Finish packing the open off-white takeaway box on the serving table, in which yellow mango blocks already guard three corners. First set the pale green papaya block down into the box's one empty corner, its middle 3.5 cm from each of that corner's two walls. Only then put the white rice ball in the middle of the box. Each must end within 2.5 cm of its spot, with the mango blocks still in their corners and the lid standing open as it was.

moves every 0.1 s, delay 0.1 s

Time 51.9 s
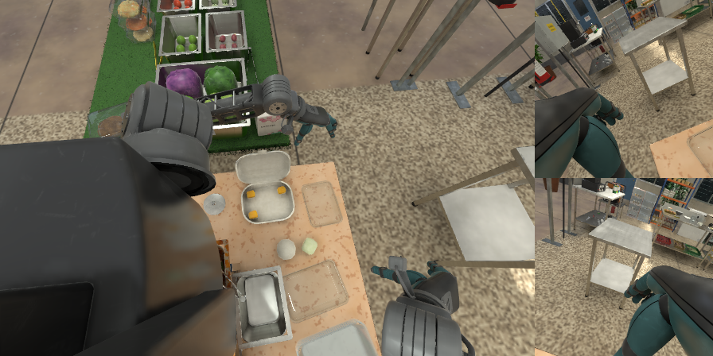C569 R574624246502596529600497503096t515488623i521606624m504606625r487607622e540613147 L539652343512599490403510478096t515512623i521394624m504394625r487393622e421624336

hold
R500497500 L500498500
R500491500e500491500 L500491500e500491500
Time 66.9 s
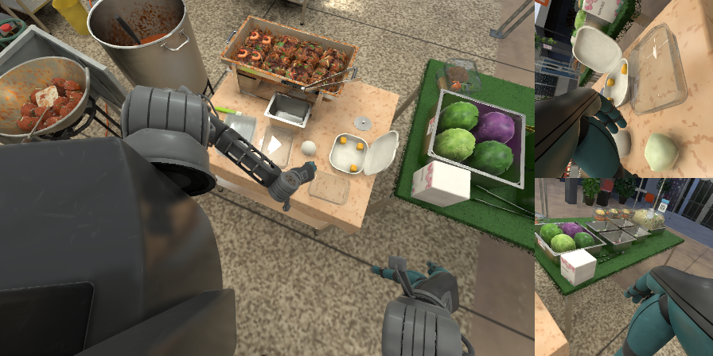C569 R574624246502596529600497503096t515488623i521606624m504606625r487607622e540613147 L532701332485583554403500474068t515495625i521412625m504412625r488412622e446625350

L500530504507500502500t500499500i500501500m500501500
L499529506505500501500t500492500i500505500m500503500
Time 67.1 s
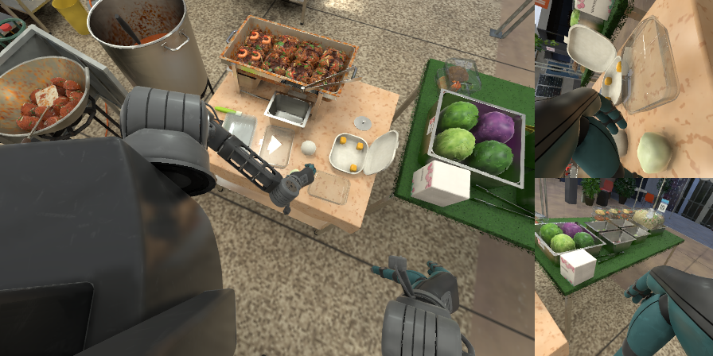C569 R574624246503596529600497503096t515488623i521606624m504606625r487607622e540613147 L532707333484579559404500474062t515491625i521414625m504413625r488412622e448629347

L498526506t500503500i500498500m500499500
L498521505
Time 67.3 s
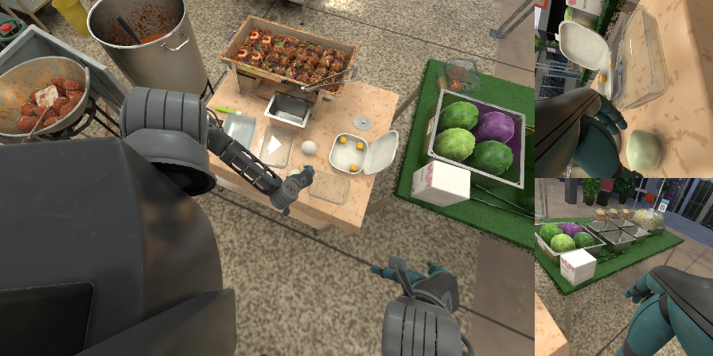C569 R574624246503596529600497503096t515488623i521606624m504606625r487607622e540613147 L532713334483577561404500474059t515489625i521416625m504414625r488412622e449632344

L499515503
L500510502
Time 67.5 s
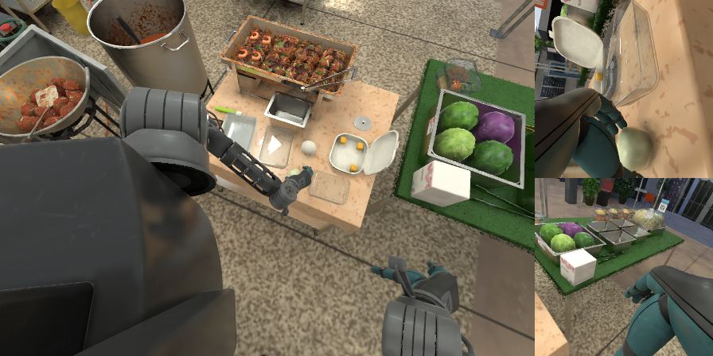C569 R574624246503596529600497503096t515488623i521606624m504606625r487607622e540613147 L532717335484577561404500474064t515492625i521413625m504413625r488412622e449633343

hold
hold
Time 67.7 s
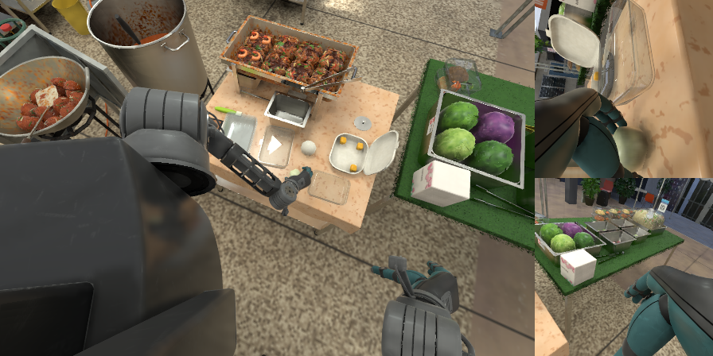C569 R574624246503596529600497503096t515488623i521606624m504606625r487607622e540613147 L532718335484577561403500474065t515493625i521413625m504413625r488412622e450633342

hold
Lt500496500i500506500m500506500r500506500
Lt500490500i500512500m500512500r500512500
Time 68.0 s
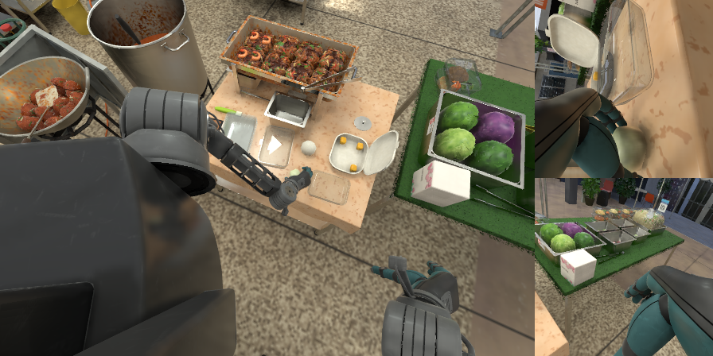C569 R574624246503596529600497503096t515488623i521606624m504606625r487607622e540613147 L532718335484578561403500474065t515493625i521413625m504413625r488412622e450633342

Lt500490500i500512500m500512500r500512500
Lt500490500i500512500m500512500r500512500
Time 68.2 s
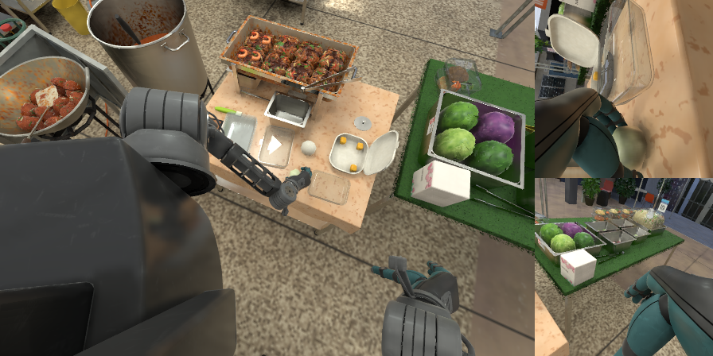C569 R574624246503596529600497503096t515488623i521606624m504606625r487607622e540613147 L532718335484578561403500474051t515487625i521421625m504421625r488420622e450633342

Lt500490500m500507500r500510500
Lt500502500i500500499m500505500r500505500
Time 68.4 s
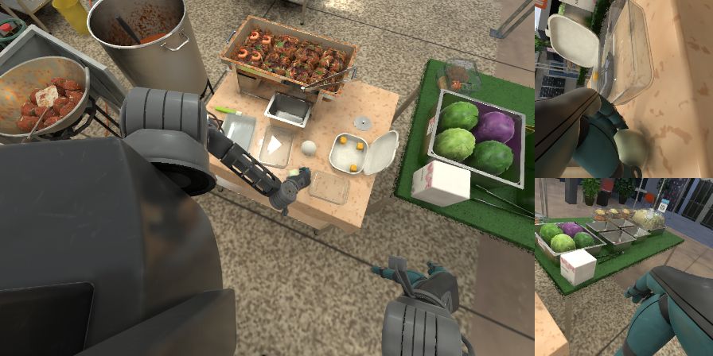C569 R574624246503596529600497503096t515488623i521606624m504606625r487607622e540613147 L532718335484578561403500474042t515484625i521426626m504427625r488427622e450633342

Lt500498499i500503499m500501499r500505500
Lt501493498i500506499m500502499
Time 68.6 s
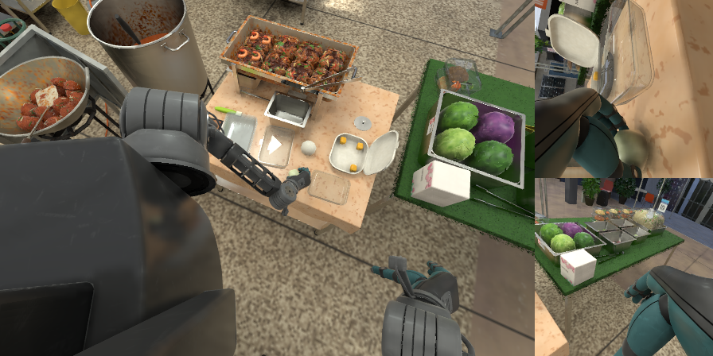C569 R574624246503596529600497503096t515488623i521606624m504606625r487607622e540613147 L532718335484578561403500474042t515484625i521426625m504429626r488431622e450633342

Lt501485497i500508499m500502499
Lt501485497i500509498m500503499
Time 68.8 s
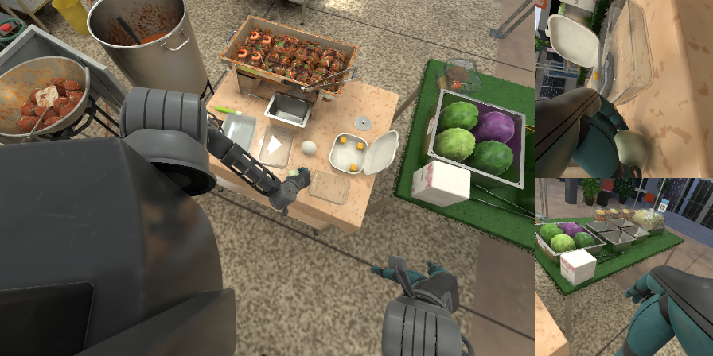C569 R574624246503596529600497503096t515488623i521606624m504606625r487607622e540613147 L532718335484578561403500474040t515483624i521427625m504429625r488433622e450633342

Lt501485498i499510499m500505499r500501500
Li499510498
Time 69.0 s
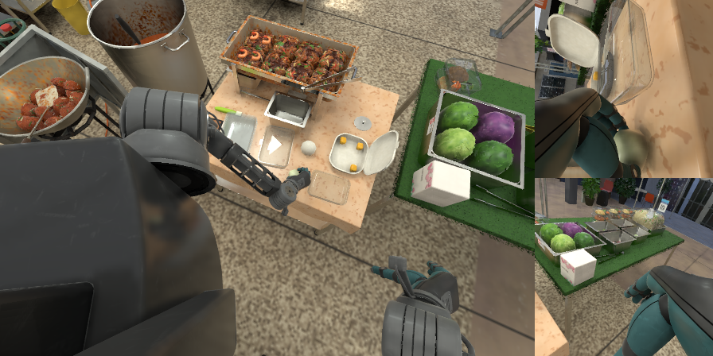C569 R574624246503596529600497503096t515488623i521606624m504606625r487607622e540613147 L532718335484578561403500474038t515481624i521428625m504429625r488434622e450633342

Lm500505499r500501500
Li500510498
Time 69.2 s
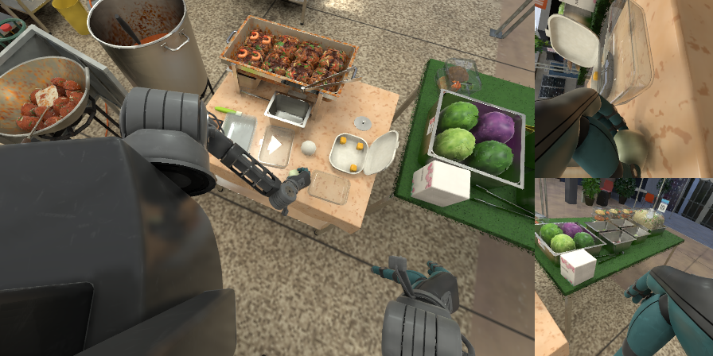C569 R574624246503596529600497503096t515488623i521606624m504606625r487607622e540613147 L532718335484578561403500474037t515481624i521428625m504430625r488434622e450633342

hold
hold
L500492500
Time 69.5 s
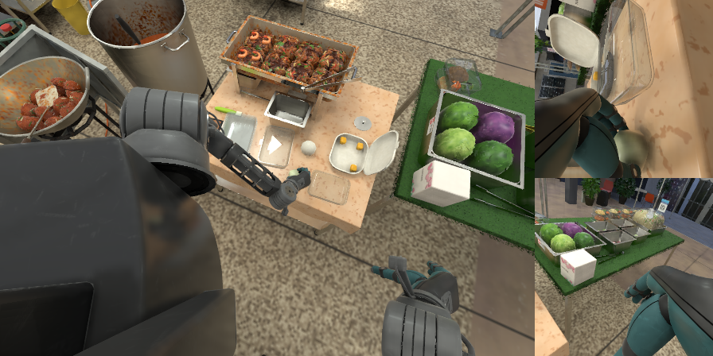C569 R574624246503596529600497503096t515488623i521606624m504606625r487607622e540613147 L532718335484578561403500474037t515481624i521429625m504430625r488435622e450633342

L501483501500501500500
L504472505500507500500
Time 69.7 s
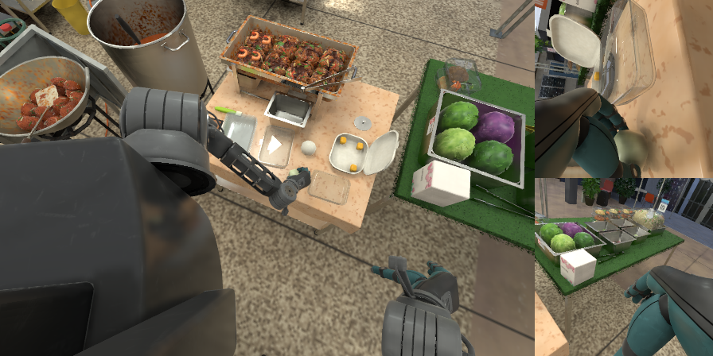C569 R574624246503596529600497503096t515488623i521606624m504606625r487607622e540613147 L532717335484578561403500474037t515481624i521429625m504430625r488435622e449633342

L508466508500513500500
L513465512500518500500
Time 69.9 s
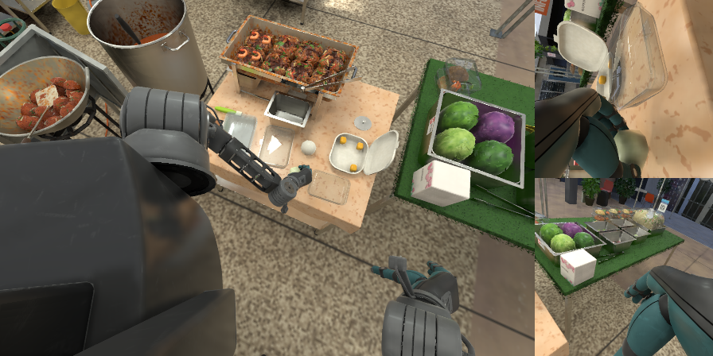C569 R574624246503596529600497503096t515488623i521606624m504606625r487607622e540613147 L533711336487578562402500480037t515481624i521429625m504430625r488435622e449631346

L518470514500519500500
L523477517500519500500
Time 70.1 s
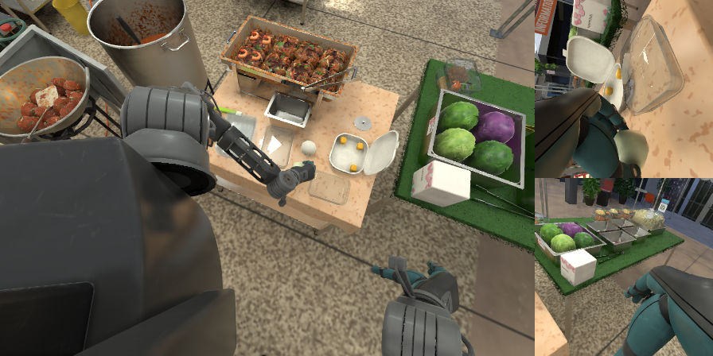C569 R574624246502596529600497503096t515488623i521606624m504606625r487607622e540613147 L536704339495578563400500492037t515481624i521429625m504430625r488435622e448624352

L527484519500519500500
L531490520500519500500
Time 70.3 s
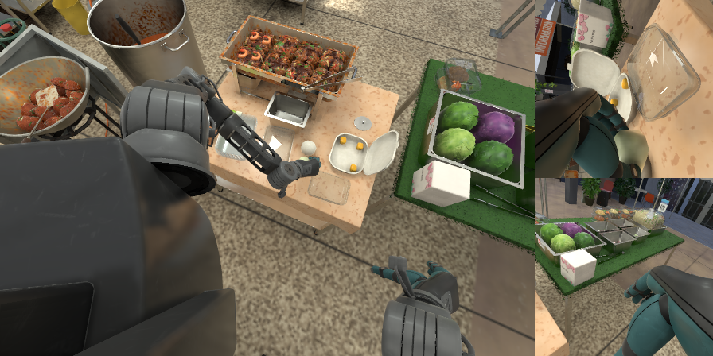C569 R574624246503596529600497503096t515488623i521606624m504606625r487607622e540613147 L541700342504578563400500505037t515481624i521429625m504430625r488435622e450618359

L533495519500519500500
L534500517500519500500
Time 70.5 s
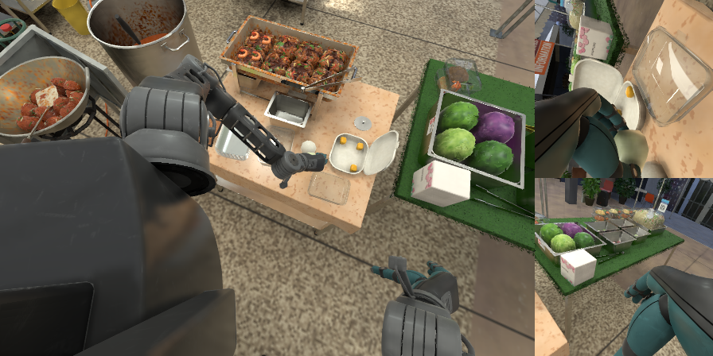C569 R574624246503596529600497503096t515488623i521606624m504606625r487607622e540613147 L548698346512577562402500519037t515481624i521429625m504430625r488435622e453613363

L534504514500519500500
L534507512500519500500
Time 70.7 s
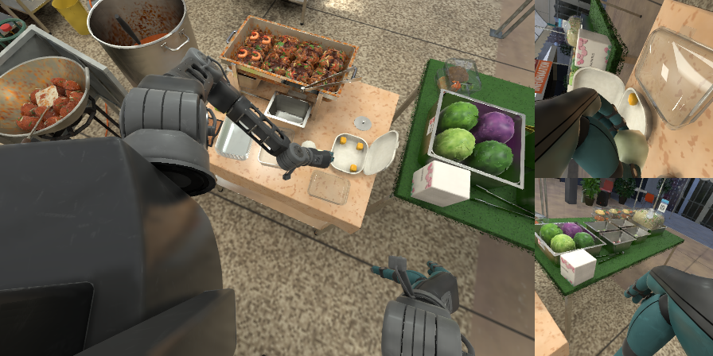C569 R574624246503596529600497503096t515488623i521606624m504606625r487607622e540613147 L555698349520577560405500532037t515481624i521429625m504430625r488435622e456610365

L534510510499519500500
L535511508499519500500e525500501
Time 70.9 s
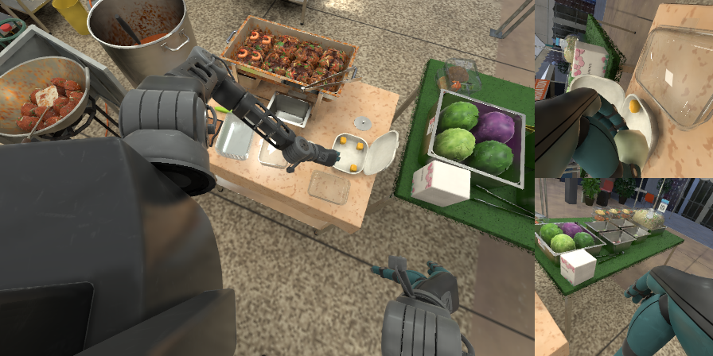C569 R574624246503596529600497503096t515488623i521606624m504606625r487607622e540613147 L562700351528577557410500544037t515481624i521429625m504430625r488435622e459609366

L534512505499518500500e530500501
L532512502500517500500e531500500
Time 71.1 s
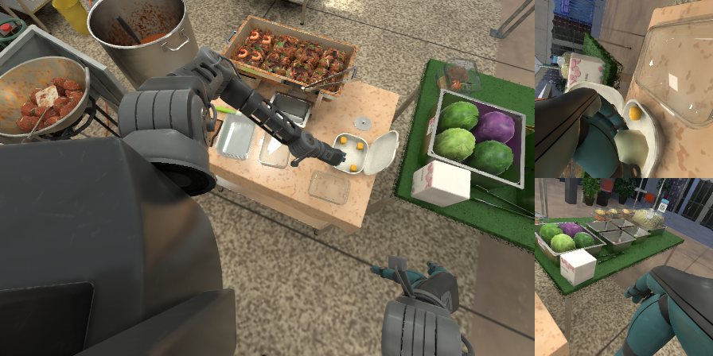C569 R574624246503596529600496503096t515488623i521606624m504606625r487607622e540613147 L569703352535578552417500555037t515481624i521429625m504430625r488435622e464610366

L527513500500515500500e529502497
L520510499500512500500e522502496
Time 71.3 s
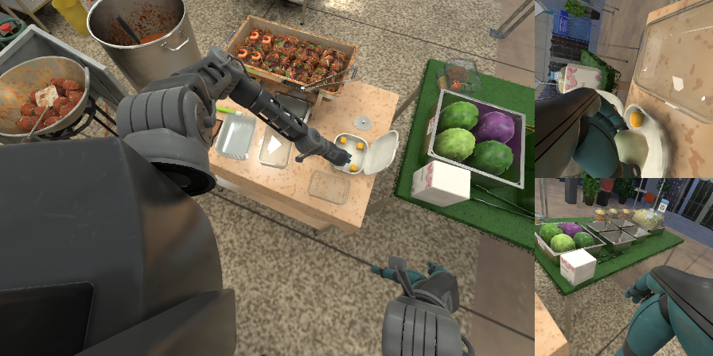C569 R574623246503596529600496503096t515488623i521606624m504606625r487607622e540613147 L576705353541578548424500564037t515481624i521429625m504430625r488435622e470609366

L513506499500508500500e514502497
L506503499
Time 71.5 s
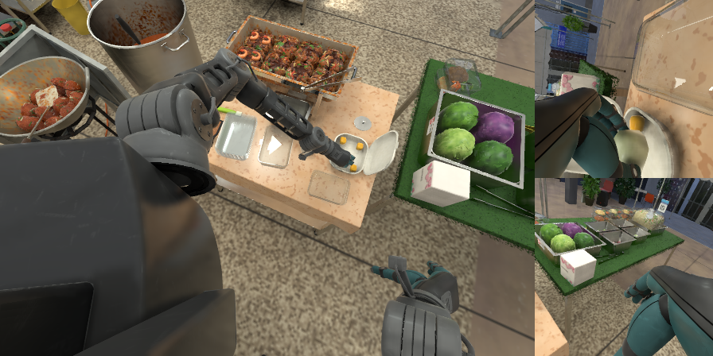C569 R574624246503596529600496503096t515488623i521606624m504606625r487607622e540613147 L580707352544577545429500570037t515481624i521429625m504430625r488435622e475610365

L502501499499501500500
L500500500
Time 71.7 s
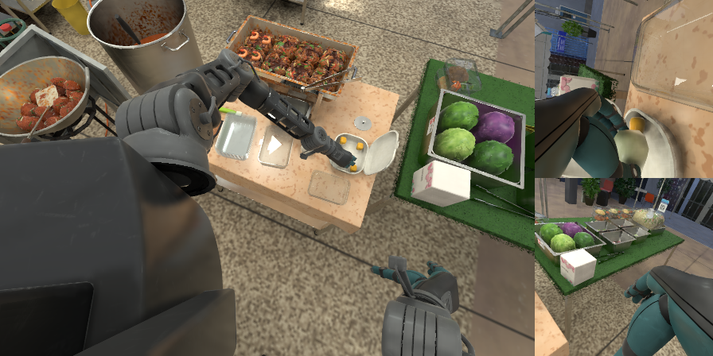C569 R574624246503596529600497503096t515488623i521606624m504606625r487607622e540613147 L581707352545578544430500571037t515481624i521429625m504430625r488435622e477610365

hold
hold
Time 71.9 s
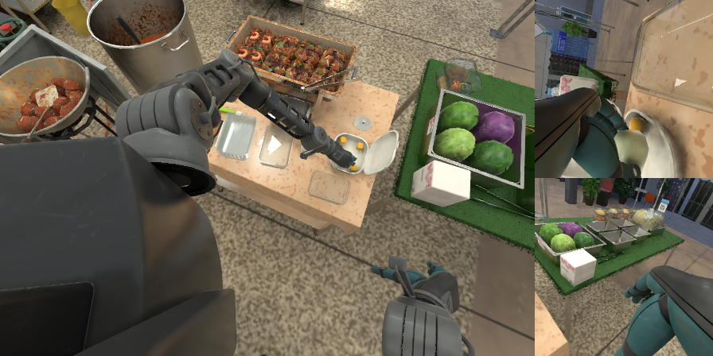C569 R574623246503596529600497503096t515488623i521606624m504606625r487607622e540613147 L581708352545578544430501572037t515481624i521429625m504430625r488435622e477610365

hold
L499504500
L498509501
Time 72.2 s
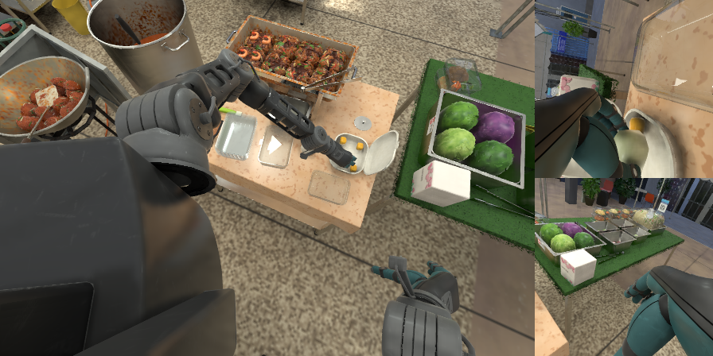C569 R574623246503596529600497503096t515488623i521606624m504606625r487607622e540613147 L581708352545578544430501571037t515481624i521429625m504430625r488435622e477610365

L498515500
L499517500501500500500
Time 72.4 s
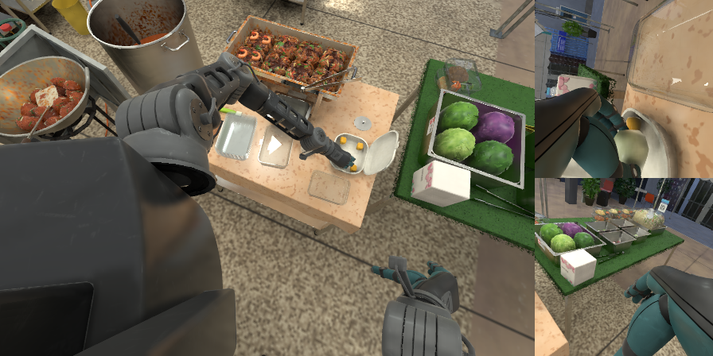C569 R574623246502596529600497503096t515488623i521606624m504606625r487607622e540613147 L580710352545578544430500571037t515481624i521429625m504430625r488435622e476612364

L499517499e501514490
L499514500e501511492
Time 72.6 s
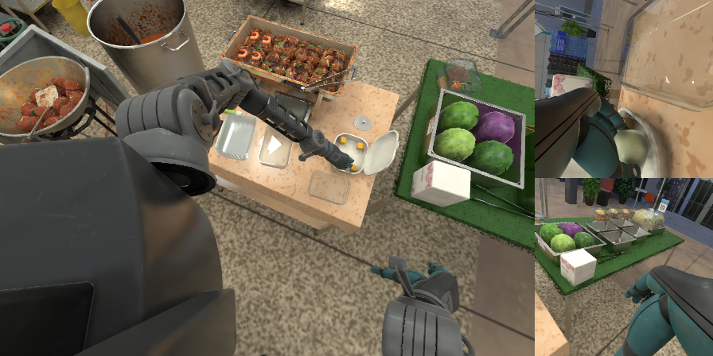C569 R574623246502596529600497503096t515488623i521606624m504606625r487607622e540613147 L580714352545578544430500572037t515481624i521429625m504430625r488435622e476615362

L500510501e500509493
L500507500e499507495
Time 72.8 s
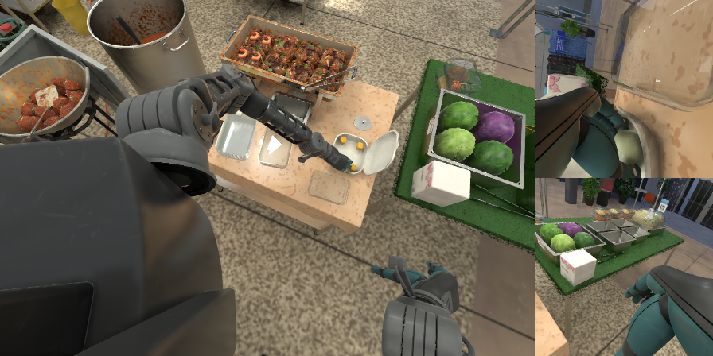C569 R574623246503596529600497503096t515488623i521606624m504606625r487607622e540613147 L580716352545578544430500571037t515481624i521429625m504430625r488435622e476617360

L500503500e499503497
Le500501499
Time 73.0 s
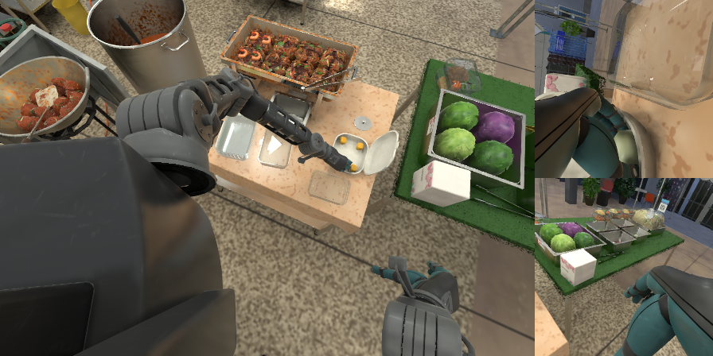C569 R574623246502596529600497503096t515488623i521606624m504606625r487607622e540613147 L580717352545578544430500571037t515481624i521429625m504430625r488435622e476619359

hold
hold
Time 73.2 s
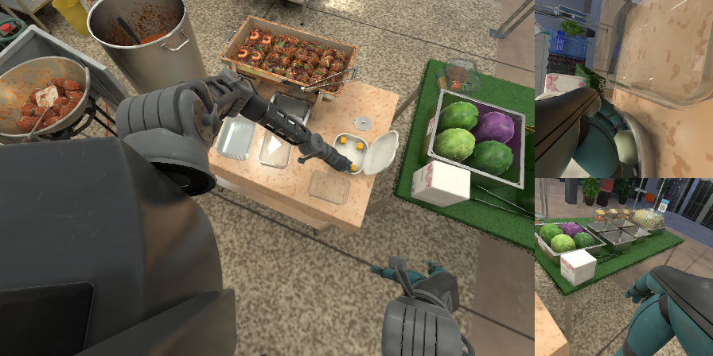C569 R574624246503596529600497503096t515488623i521606624m504606625r487607622e540613147 L580717352545577544430500571037t515481624i521429625m504430625r488435622e476619359

hold
Lt500493499i500505499m500502500
Lt500501500i500501500m500501500
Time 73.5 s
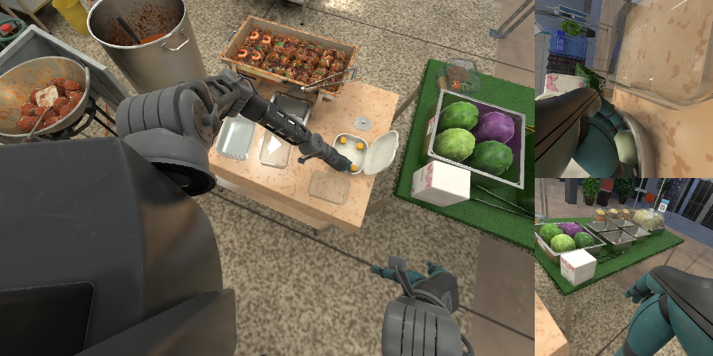C569 R574624246503596529600497503096t515488623i521606624m504606625r487607622e540613147 L580717352545578544430500571037t515481624i521429625m504430625r488435622e476619359

Lt500502500i500498500m500498500r500498500
Lt500504500i500496500m500496500r500495500
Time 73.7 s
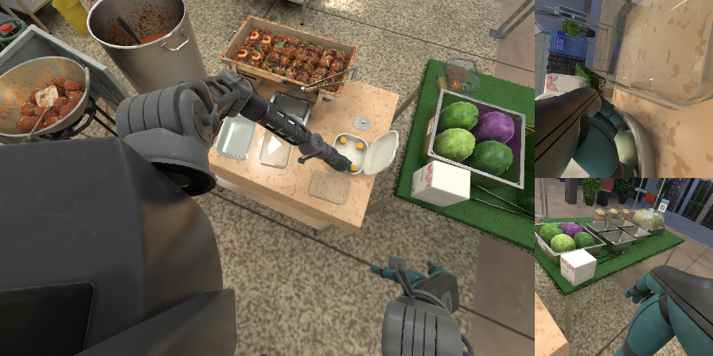C569 R574624246503596529600497503096t515488623i521606624m504606625r487607622e540613147 L580717352545578544430500571040t515484624i521428625m504430626r488435622e476619359

Lt500503500i500495500m500495500r500495500
hold
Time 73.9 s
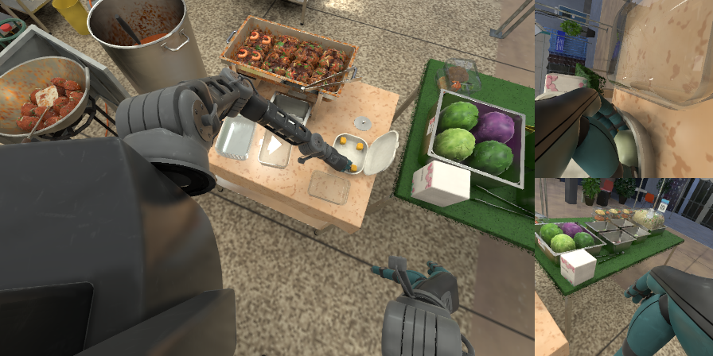C569 R574624246503596529600497503096t515488623i521606624m504606625r487607622e540613147 L580717352545577544430500571043t515485624i521426625m504427625r488432622e476619359

Li500497500
Lt500502500
Lt501503500i500498500
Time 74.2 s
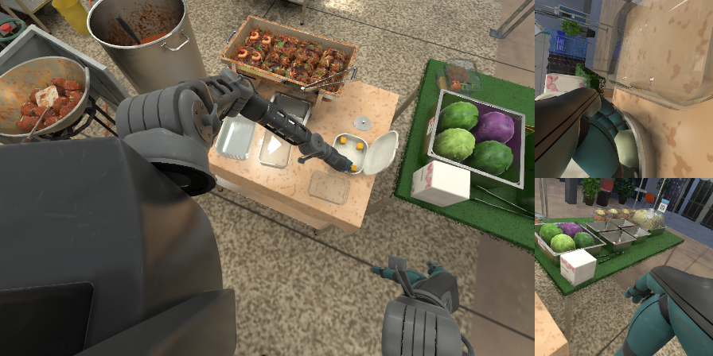C569 R574624246503596529600497503096t515488623i521606624m504606625r487607622e540613147 L580717352545577544430500571047t515486624i521423625m504425626r488430622e476619359

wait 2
L500492500t501514500i501486500m500487500r500482500
L500481500t501526498i501475499m500478500r500479501e504479515
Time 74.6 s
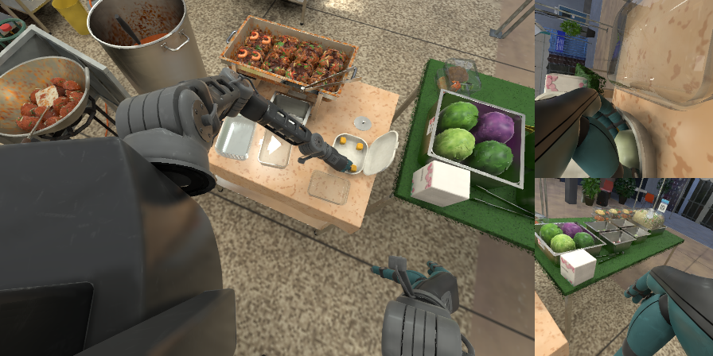C569 R574624246503596529600497503096t515488623i521606624m504606625r487607622e540613147 L580717352545578544430500571048t515487624i521423625m504424626r488429622e476619359

L499467501500496499500i500476498r500481501e506465523
L494461502500490499500t500511499i500491499m500489499r500486499
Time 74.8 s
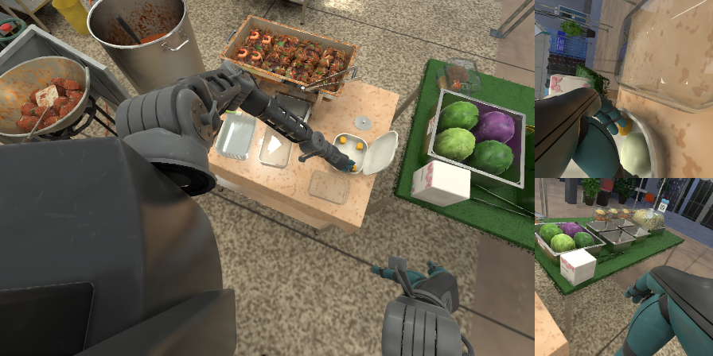C569 R574624246502596529600497503096t515488623i521606624m504606625r487607622e540613147 L580713352545577545430500571083t516504624i522404625m504409626r487412623e477615362

L482466505501484499500t499498501i499501501
L471477508501481500500t499494501i500504501
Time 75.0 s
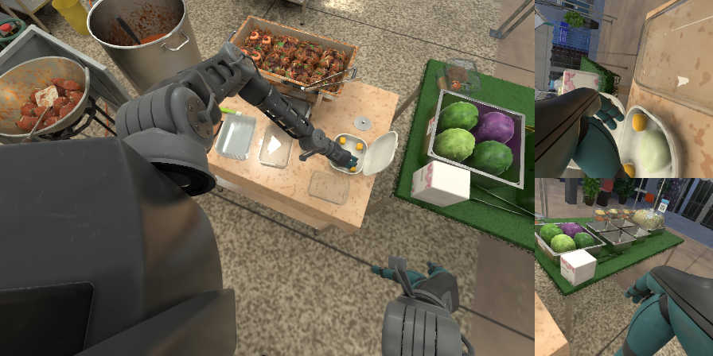C569 R574624246503596529600496503096t515488623i521606624m504606625r487607622e540613147 L579704353542577548424501565095t516510623i521399624m504403625r487405622e478607366

L464490510501480500500t500495501
L463497511501480499500
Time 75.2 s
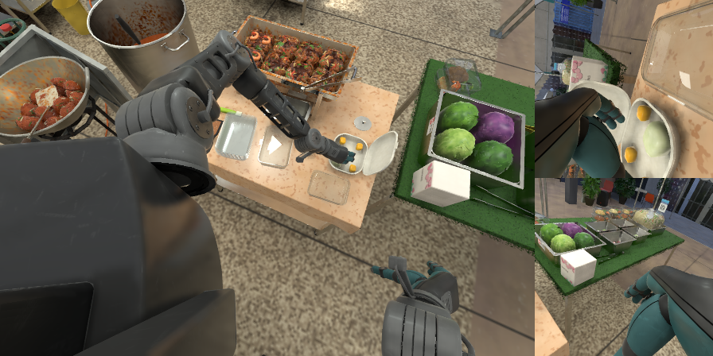C569 R574624246502596529600497503096t515488623i521606624m504606625r487607622e540613147 L572700355535577554416500554089t515506624i521402625m504402625r487402622e475602370

L463503511501480499500
L464505511502480499500e487502500
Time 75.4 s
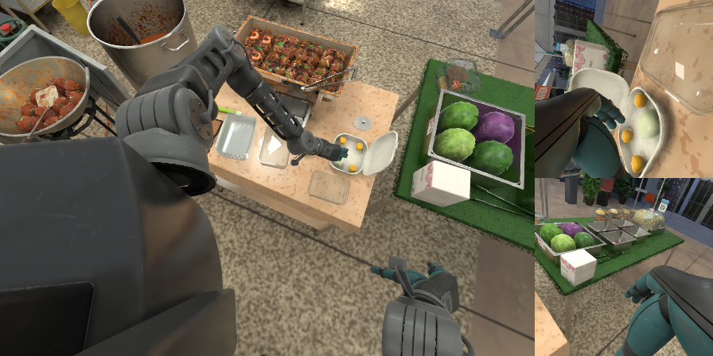C569 R574624246502596529600497503096t515488623i521606624m504606625r487607622e540613147 L564700358527576559409500542088t515505624i521402625m504402625r487402622e472600371

L466506511502481500500
L469505510501483500500
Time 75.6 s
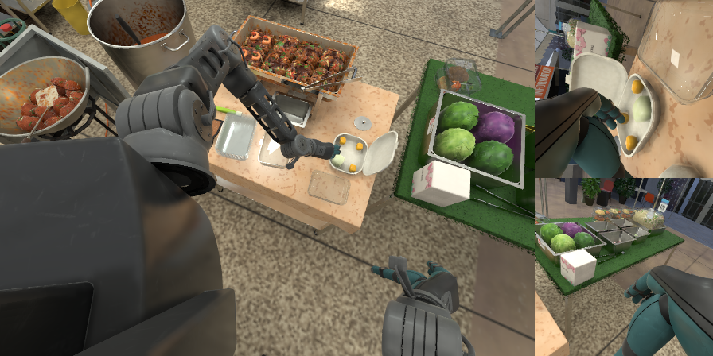C569 R574624246502596529600497503096t515488623i521606624m504606625r487607622e540613147 L556701360519575563404500529087t515505624i521402625m504402625r487402622e469600371

L477503508501487500500
L485501505501491500500
